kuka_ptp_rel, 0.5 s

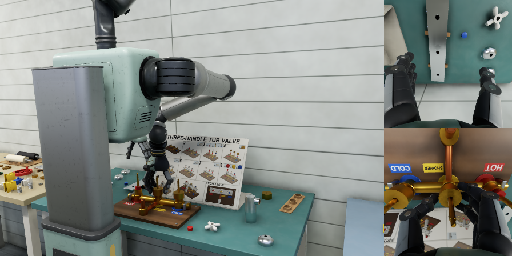R joints 85 7 -115 117 -67 -17 104, 316 10 80, 0 5 -100, -7 100 5, 45, tips 0 -28 145, 23 27 147, 0 34 148, -23 22 145. L joints 89 45 -105 95 -74 -3 45, 537 269 135, 1 0 -100, 8 100 0, 126, tips 0 76 145, 23 -73 146, 0 -74 147, -23 -75 147. Torso joints 823. Base. Camera -732 -697 545, 88 45 -17, 45 -89 -4

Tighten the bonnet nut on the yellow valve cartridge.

R: PTP_REL {A1 5.63, A2 -3.92, A3 -4.90, A4 -2.01, A5 6.25, A6 7.18, A7 -57.86}
R: GRIP(57.7)
R: SET_thumb({thumb_x 0.0, thumb_y -5.1, thumb_z 0.0})
R: SET_index({index_x 0.0, index_y 4.7, index_z 0.0})
R: SET_middle({middle_x 0.0, middle_y 0.4, middle_z -0.3})
R: SET_ring({ring_x 0.0, ring_y 8.4, ring_z 0.6})
L: PTP_REL {A1 0.13, A2 0.05, A3 0.06, A4 0.10, A5 -0.14, A6 0.08, A7 0.06}
SET_torso({t1 -1.3})
